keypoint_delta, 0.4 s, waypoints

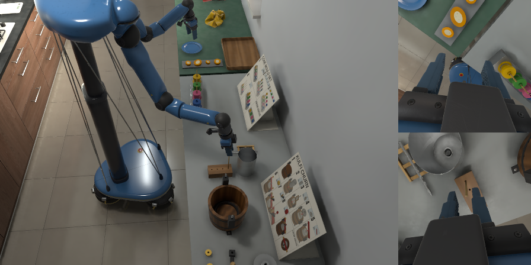R 159 1392 1102, 22 97 -4, -20 0 -98, 26. L -46 1292 2009, 10 99 7, 54 0 -84, 63. Base. Camera 1587, 0 75 66, 100 0 0

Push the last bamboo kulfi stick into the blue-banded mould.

R500551504500499499500499499 L500500500 B500500500
